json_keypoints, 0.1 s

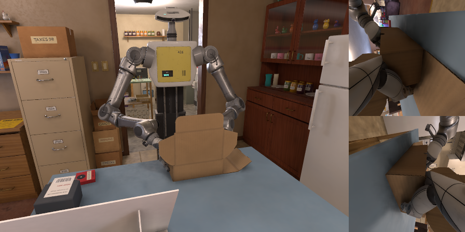R 605 -112 29, 74 1 -67, -1 100 0, 5, tips 17 41 133, 24 62 134, 6 63 133, -11 64 130. L 610 115 22, 78 5 -62, -5 100 2, 0, tips 17 -38 134, 24 -51 135, 5 -52 134, -11 -52 131. Base. Camera 1403 -227 542, -94 16 -31, 18 98 -2
{"right": {"points": [515.3, -113.0, 109.0, 604.6, -124.3, 28.7, 604.4, -99.3, 28.8], "thumb": [17.2, 41.3, 132.7], "index": [24.0, 61.6, 133.9], "middle": [6.2, 63.4, 133.4], "ring": [-11.5, 64.3, 130.1]}, "left": {"points": [516.5, 109.1, 97.2, 609.7, 125.1, 22.6, 610.6, 105.2, 22.2], "thumb": [16.5, -38.3, 134.4], "index": [24.5, -51.2, 134.6], "middle": [4.5, -52.0, 134.0], "ring": [-11.4, -52.4, 130.6]}, "base": [0.0, 0.0, 0.000]}

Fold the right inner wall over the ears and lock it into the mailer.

{"right": {"points": [518.7, -117.0, 89.8, 611.0, -124.4, 12.8, 610.5, -104.4, 12.9], "thumb": [17.1, 43.2, 131.6], "index": [23.9, 61.0, 133.7], "ring": [-11.5, 64.5, 130.4]}, "left": {"points": [513.6, 112.3, 86.6, 608.3, 126.7, 13.5, 608.9, 106.7, 13.1], "thumb": [20.9, -73.9, 117.6], "index": [19.9, -34.4, 125.7], "middle": [5.7, -44.8, 129.5], "ring": [-11.1, -49.6, 129.0]}}
